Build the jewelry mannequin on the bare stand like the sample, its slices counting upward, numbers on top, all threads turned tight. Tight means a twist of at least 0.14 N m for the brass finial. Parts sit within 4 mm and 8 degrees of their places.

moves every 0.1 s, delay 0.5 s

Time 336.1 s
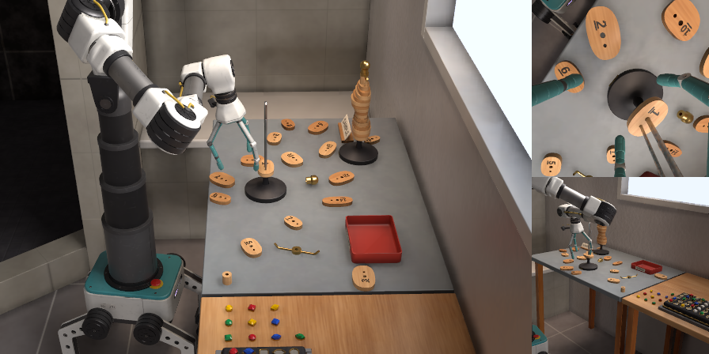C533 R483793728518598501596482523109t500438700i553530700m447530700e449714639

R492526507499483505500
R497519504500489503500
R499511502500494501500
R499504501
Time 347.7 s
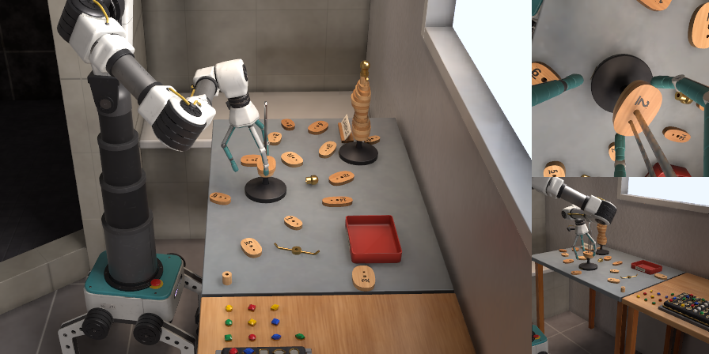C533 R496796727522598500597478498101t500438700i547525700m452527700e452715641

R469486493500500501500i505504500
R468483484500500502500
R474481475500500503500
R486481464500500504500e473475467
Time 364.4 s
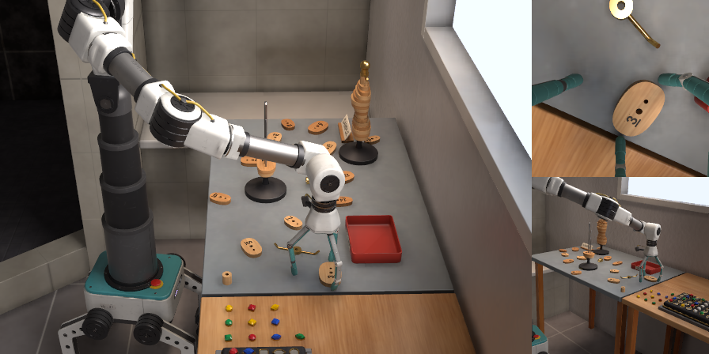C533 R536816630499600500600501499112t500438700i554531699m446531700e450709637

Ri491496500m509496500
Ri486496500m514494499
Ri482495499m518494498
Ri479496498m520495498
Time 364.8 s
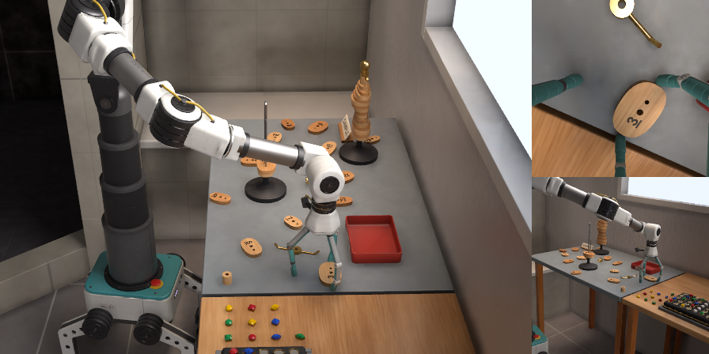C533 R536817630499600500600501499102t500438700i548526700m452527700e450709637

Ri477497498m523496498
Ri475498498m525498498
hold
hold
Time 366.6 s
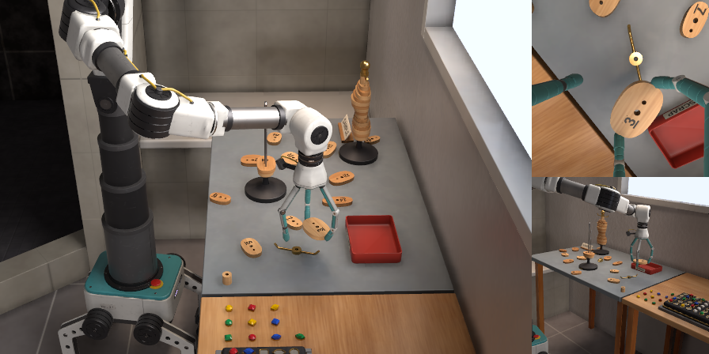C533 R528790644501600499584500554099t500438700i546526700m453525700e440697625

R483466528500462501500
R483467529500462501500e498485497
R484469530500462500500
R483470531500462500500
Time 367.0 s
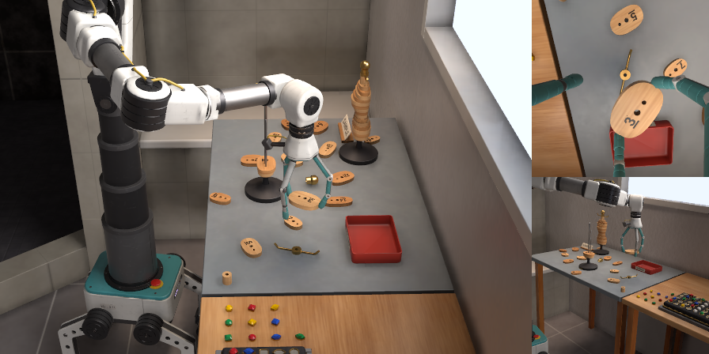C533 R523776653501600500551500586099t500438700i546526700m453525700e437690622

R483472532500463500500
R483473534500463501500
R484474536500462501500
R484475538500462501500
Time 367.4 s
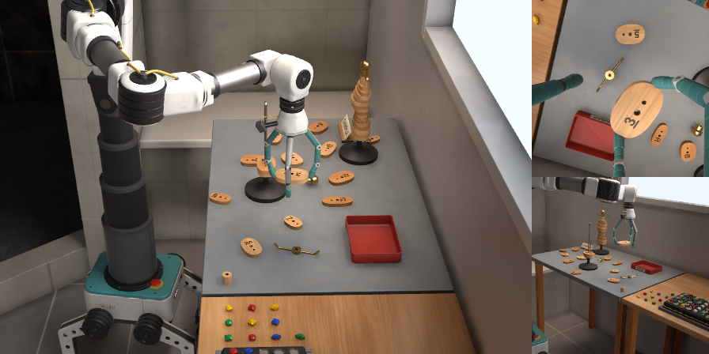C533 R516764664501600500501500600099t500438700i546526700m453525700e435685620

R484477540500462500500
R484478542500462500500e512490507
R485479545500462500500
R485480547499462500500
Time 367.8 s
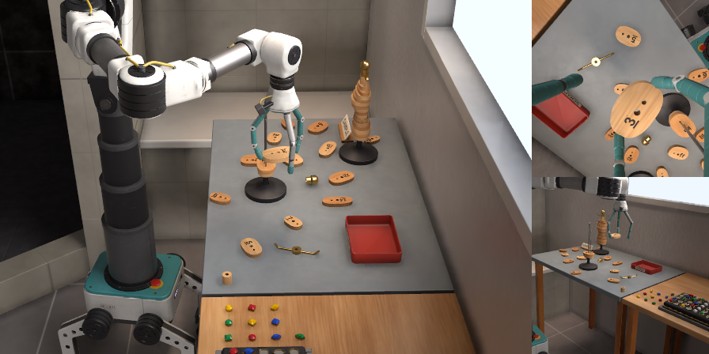C533 R511754675501600500456501590099t500438700i546526700m453525700e437682621

R485481551499462500500
R485482553500463501500
R486484554500466501500
R488488551500471501500
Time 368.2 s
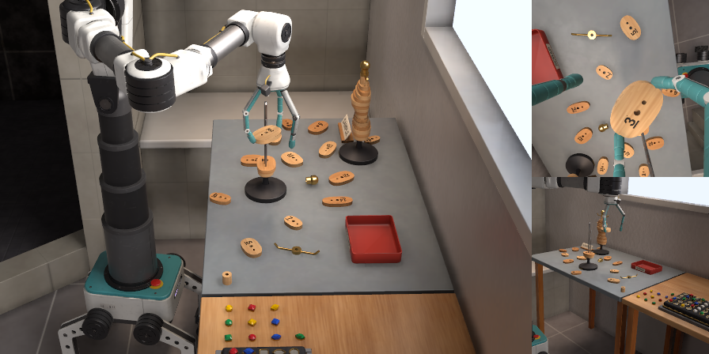C533 R506748688501600500424501565099t500438700i546526700m453525700e440680623

R491493541500479500500e521495520
R494497529501486500500
R497499515501493500500
hold
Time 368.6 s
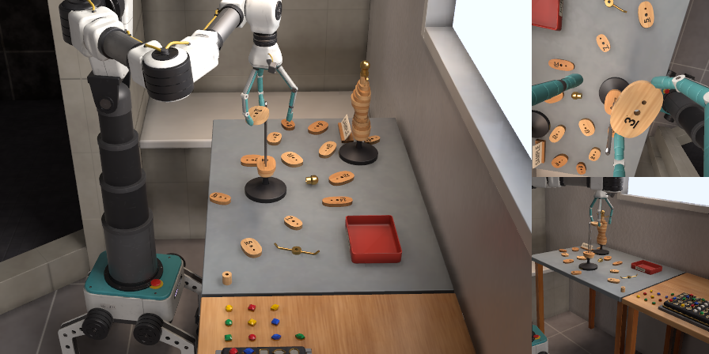C533 R502741705501600499403501524099t500438700i546526700m453525700e449676629

R499499502
hold
hold
hold
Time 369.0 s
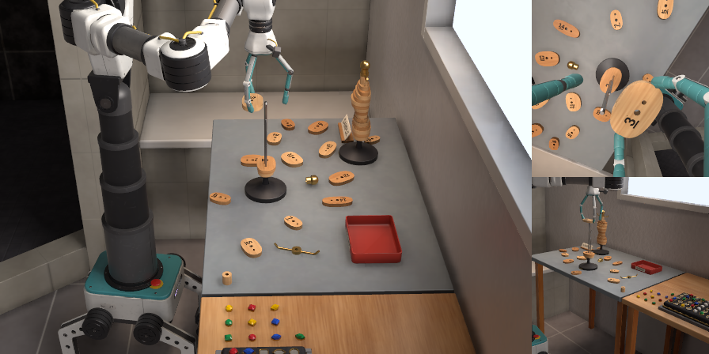C533 R499739718501600499400501499099t500438700i546526700m453525700e458675637

R499499501
hold
R500500501
hold
R499499501
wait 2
R503499505
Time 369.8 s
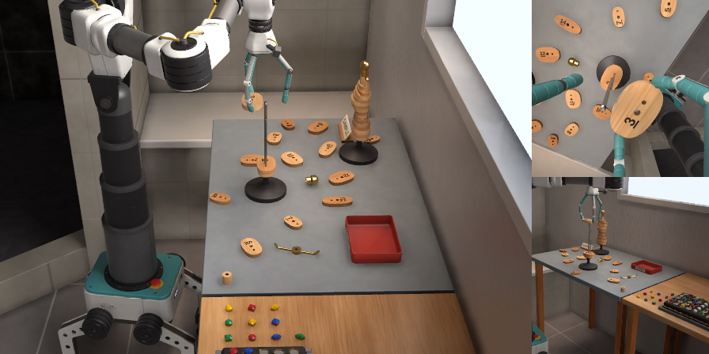C533 R499739719501600500400501498099t500438700i546526700m453525700e458675637

R509500510
R517502517499499499500
R522503522
R521502521
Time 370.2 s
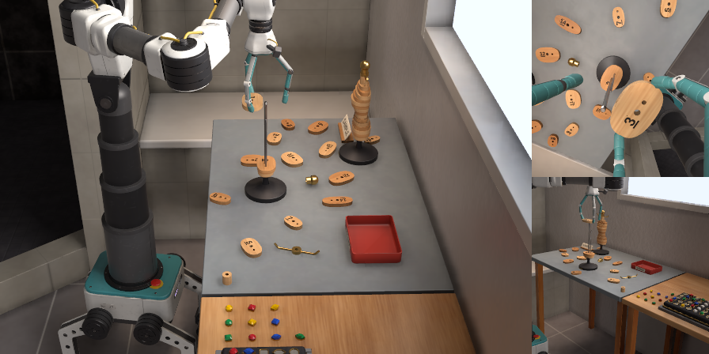C533 R499740719501600500400501498099t500438700i546526700m453525700e458675637

R516501516
R508500509
hold
R499499502
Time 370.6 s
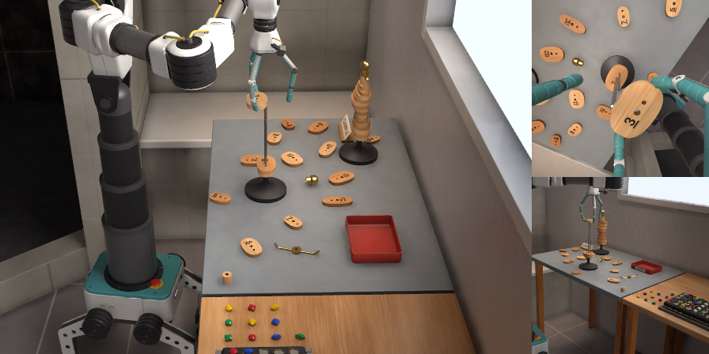C533 R504740723501600499400501498099t500438700i546526700m453525700e463675642

hold
hold
R499500501
R499502501
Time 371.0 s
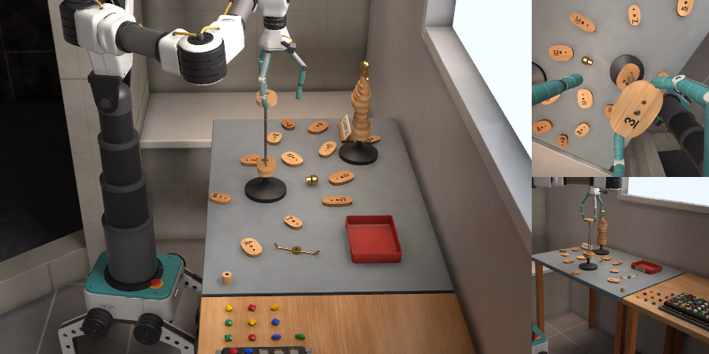C533 R509741727501600499400501498099t500438700i546526700m453525700e466676646

R499504501
R499505502
R499505502
R499505502
R499505501
R499505501
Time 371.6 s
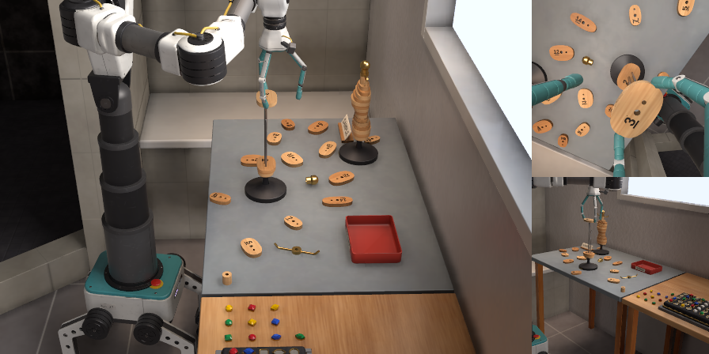C533 R509741727502600499400502498099t500438700i546526700m453525700e466676646

R499504501
hold
hold
hold
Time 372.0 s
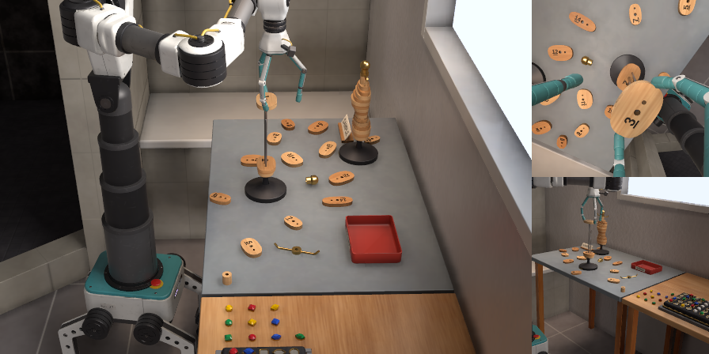C533 R509744727501600499400501498099t500438700i546526700m453525700e466677646

R499505502
R499512502
R499520502
R499525501
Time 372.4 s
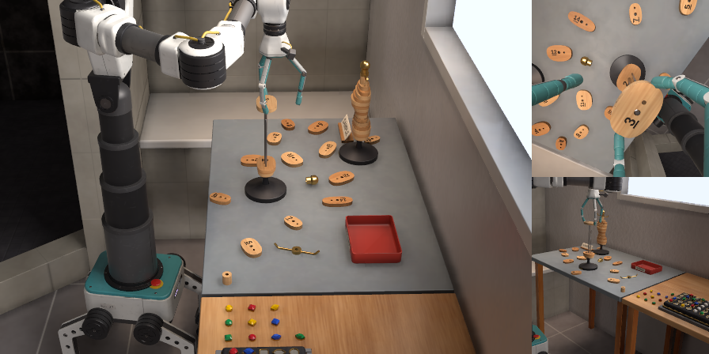C533 R509745727502600499400502497099t500438700i546526700m453525700e466678646

R499530501499499501500e499514500
R499533501499500502500e500515502
R501537502500500507500e504516508
R502542502500500512500
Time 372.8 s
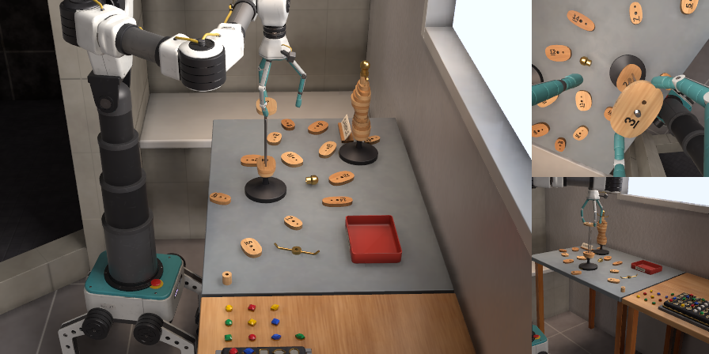C533 R509748727502600499400502498099t500438700i546526700m453525700e466679646

R503546501500500515500
R503548502499500515500
R502548501499500510500
R500547501
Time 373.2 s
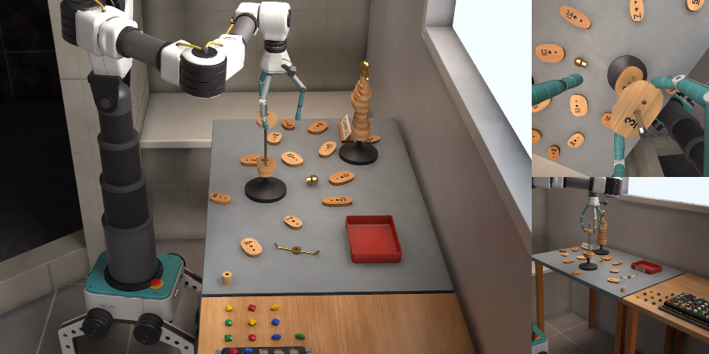C533 R509759727500600498400500497099t500438700i546526700m453525700e466684647

R499543501500500501500
R498537501
R499526501
R499516501
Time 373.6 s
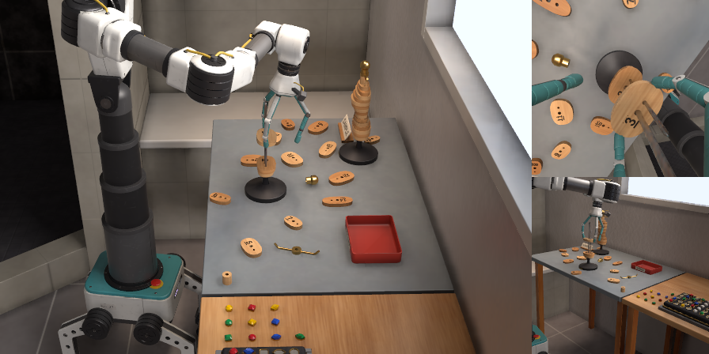C533 R509775727482598498402482497099t500438700i546526700m453525700e469692653

R499506501
hold
hold
hold
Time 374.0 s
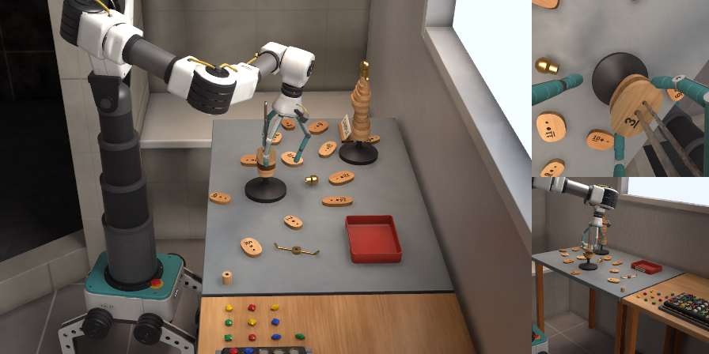C533 R509790727479598498402479497099t500438700i546526700m453525700e470700657

Ri498499500m502500500
R500499501i500500501m500500501
R501499501t500499500i501501500m499500500
Rt500498500m499501500
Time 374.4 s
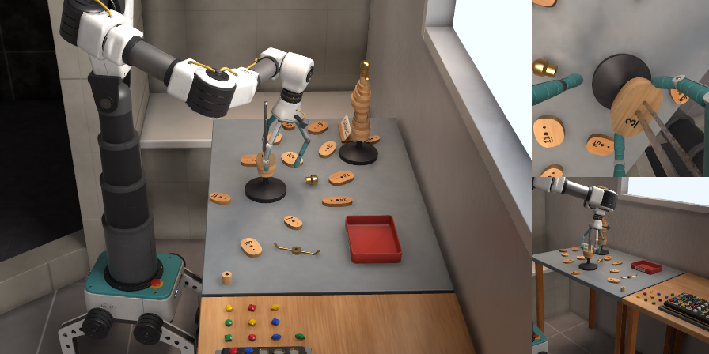C533 R509793727480598498402480497099t500438700i546526700m453525700e469702657

R501499502t500497500i501501500
R501499502t500496500i502501500m498502500
R505497502t500498500i502502500
R510495501t500501500i501501500e504494504
R520490499t500503500i504503500m495503500
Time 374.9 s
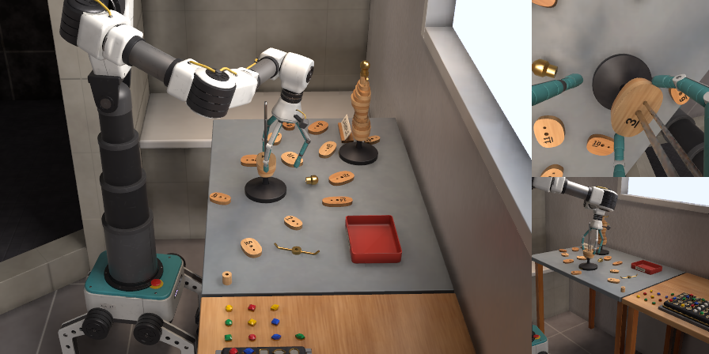C533 R509793727480598498402480497103t500437700i548527700m451526700e469702657

R527486496t500503500m496504500
R532482487500500497500i503502499
R531481475501500494500
R527483460501500490500
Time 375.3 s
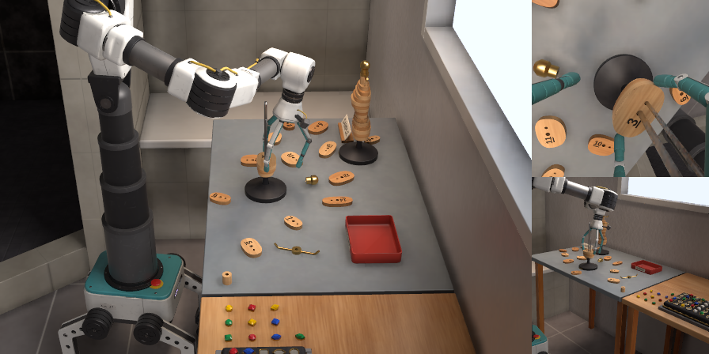C533 R510793727480598498402480497108t500434700i550528700m450527700e470702658

R521486451501500487500
R514490451501500487500
R509493456501500489500i500501500e475494464
R507495468500500493500e483493476
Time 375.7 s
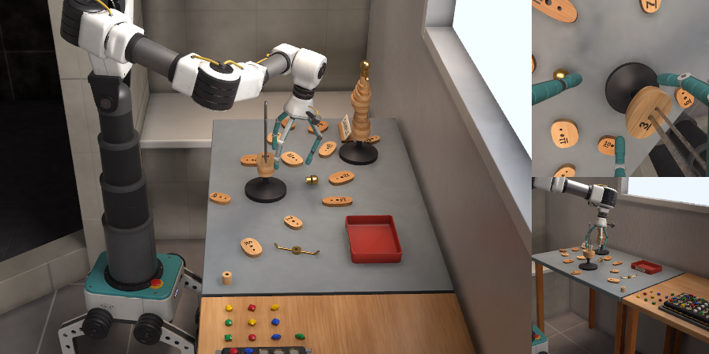C533 R518789726480598498402480497112t500437700i554531700m446531700e472699660

R506496479500500496500
R504497491
hold
hold
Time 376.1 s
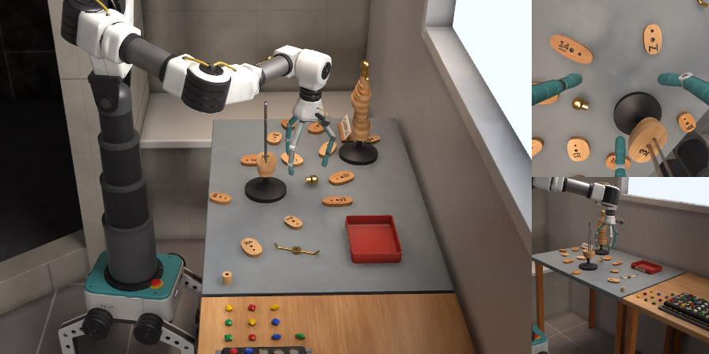C533 R528784710493600499400493497112t500437700i554531699m446531700e466696649

hold
B500500501
B498502507
B495507520
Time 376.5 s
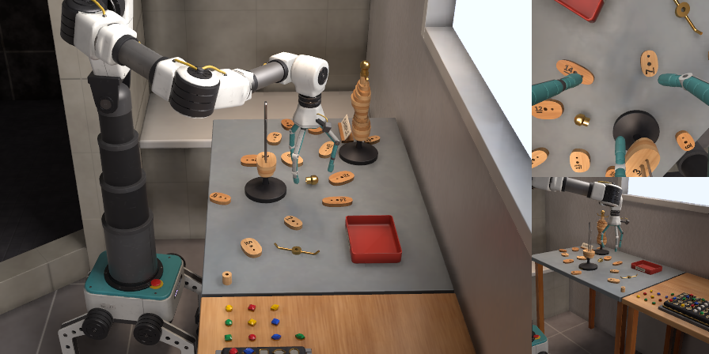C533 R531783701500600500400500497113t500437700i554531700m446531700e461694643

B491512534
B487516547
B483519557
B481522565
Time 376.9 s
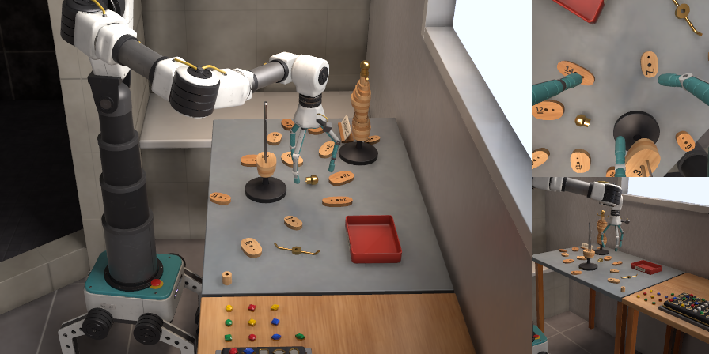C533 R531783701500600500400500497113t500437700i554531700m446531700e461694643

B480524571
B479524574
B479523573
B480522570
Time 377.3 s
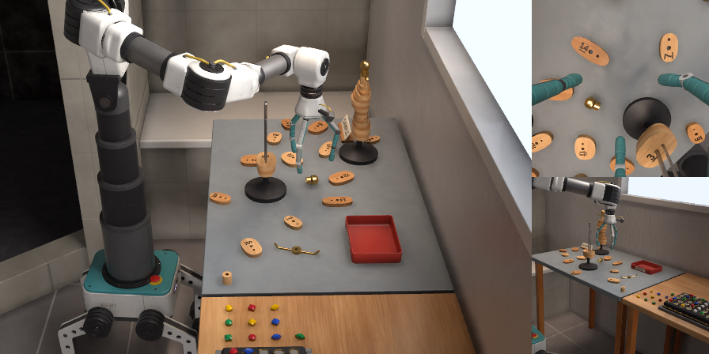C533 R532783718500600500401500488113t500437700i554531700m446531700e469694655

B482520564
B484518555
B488514543
B492510530
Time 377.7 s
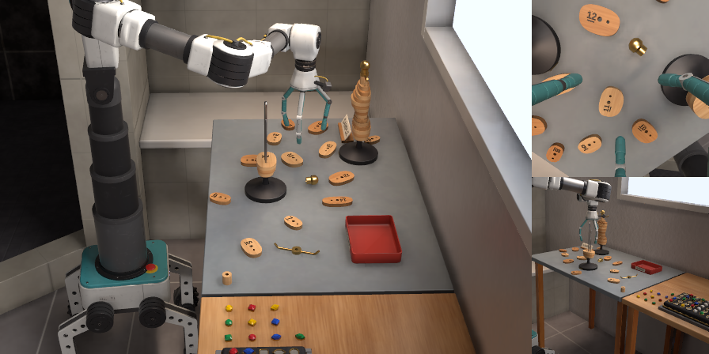C533 R529783761500600500406500467113t500437700i554531700m446531700e480694685

B496505516
hold
hold
hold
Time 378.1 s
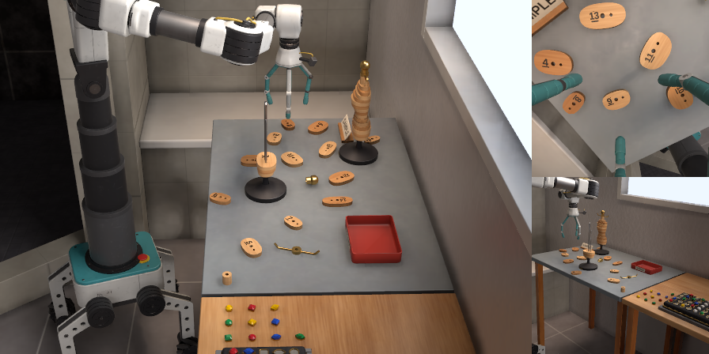C533 R518783797500600500414500449113t500437700i554531700m446531700e485694712

hold
hold
hold
hold
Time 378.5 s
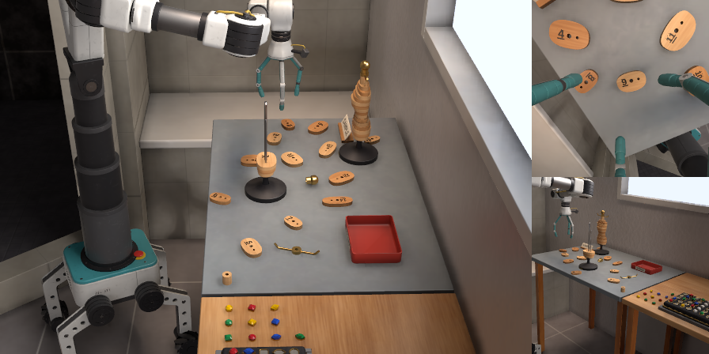C533 R514783807500600500417500444113t500437700i554531700m446531700e486694720

hold
hold
R499493501t500502500i498499500m501499500
R500487502500502500500t500505500i494496500m505497500
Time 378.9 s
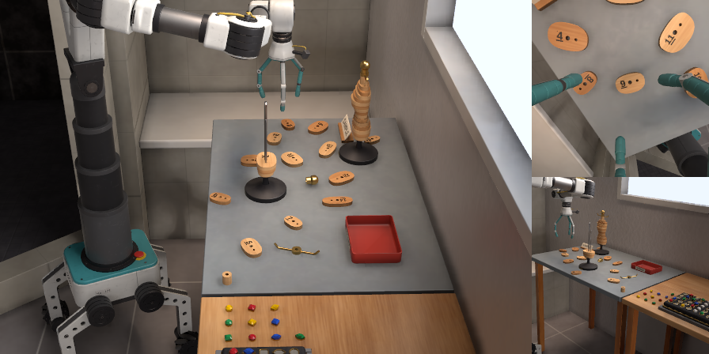C533 R514783806500600500417500445113t500437700i554531700m446531700e486694720

R502482503500509500500t500517499i479487499m520488499
R504481503500518500500t500503500i497498500m503499500
R507481505500527500500t500495500i507504500m495503500
R509480506500533500500
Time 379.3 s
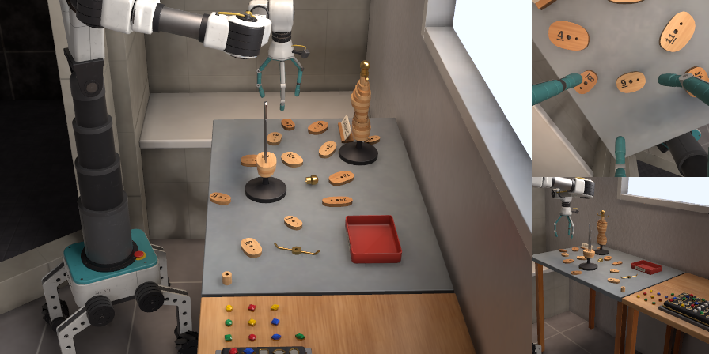C533 R514783807500600500417500445112t500437700i554531700m446531700e486694721

R510482508500536500500
R511484508499536500500
R512486509499536500500e502495513
R513489509499537500500e502495514
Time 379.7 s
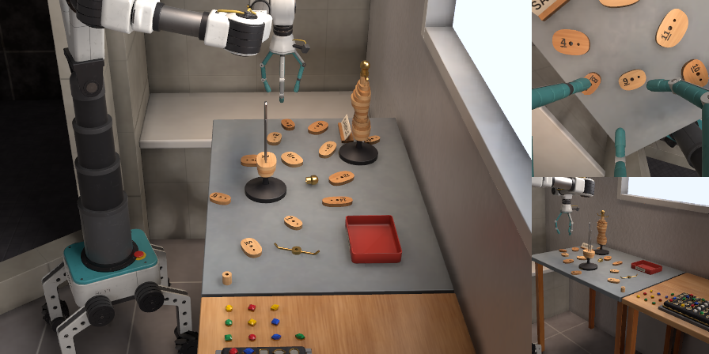C533 R515778808500600500410500456090t500446699i543525699m456526700e486692721

R513491509500537499500
R513495509500537499500
R513497509500537499500
R513499509500537500500
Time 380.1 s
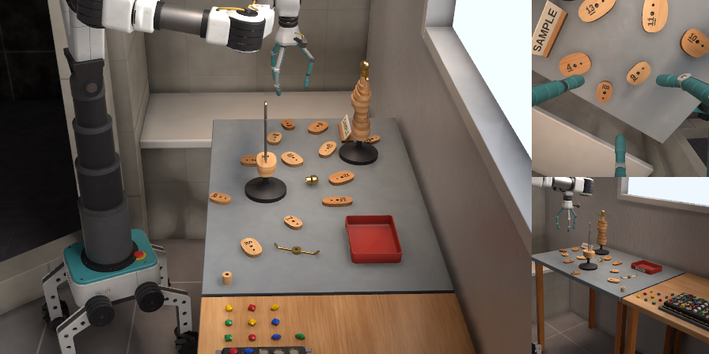C533 R520772810500600500400500498107t500440699i552530699m449530700e487691724

R513501509500537500500
R512503508500536500500e500502514
R511504508500536500500
R511504508500537499500
